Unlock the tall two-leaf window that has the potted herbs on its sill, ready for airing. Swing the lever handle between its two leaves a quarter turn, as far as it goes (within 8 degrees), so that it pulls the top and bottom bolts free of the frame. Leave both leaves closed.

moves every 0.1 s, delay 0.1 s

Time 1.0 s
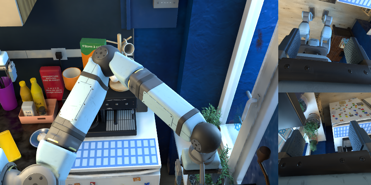C542 R543686362500600500400500494094e475633435 L365675463500600500600500506094e269641438

hold
R501501505499499499500
R502503513498497498500
R505506525496495495500
R509509537493492492500
R511511544491490490500
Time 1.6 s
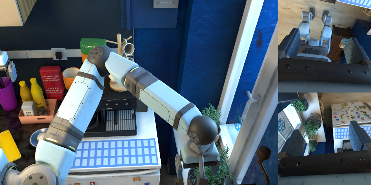C542 R545688372508600494401507486094e467638442 L365675463500600500600500506094e269641438

R514511545490489489500
R517510542491488489500
R519510538491488489500
R520510535491489489500
R521509534491489489500
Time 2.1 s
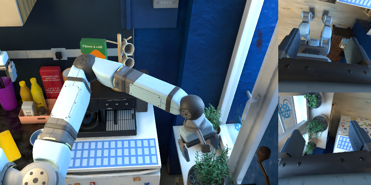C542 R555694395531593480410522462094e452655452 L365675463500600500600500506094e269641438

R522508533491488489500
R523507531490488489500
R524506529490489489500
R524506527491489489500e495522504
R524506527491488489500
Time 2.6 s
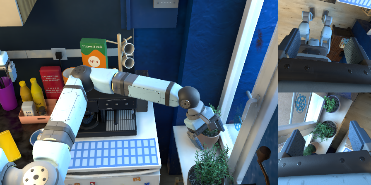C542 R568698412554580473427529439094e448670456 L365676463500600500600500506094e269641438

R524504527491488489500
R524504527491489489500
R524504527491489488500
R524503527491488488500
R523502527490488489500
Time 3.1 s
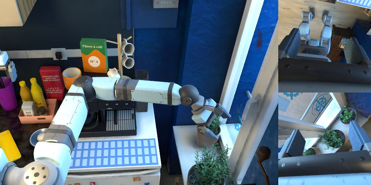C542 R581701427575561475449530419094e448684456 L365676463500600500600500506094e269641438

R522502528490489489500
R522502529491489489500
R521502531491488489500
R519501532491488489500
R517501534490489489500
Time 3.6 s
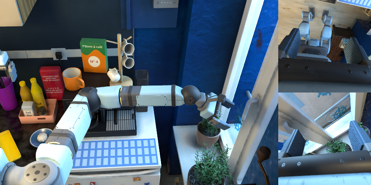C542 R593702444590540484474522406094e451696455 L365675463500600500600500506094e269641438

R516501536490489488500
R515501539491488488500
R513500541491488489500
R510500540491489490500
R507501537492490491500
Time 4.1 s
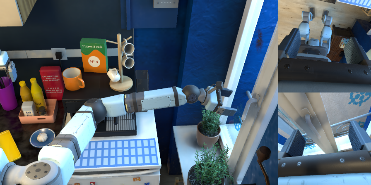C542 R600703466598518499498507400094e456709451 L365675463500600500600500506094e269641438

R505500530494492493500
R503500520496495495500
R501499510
R500499503500499499500
hold
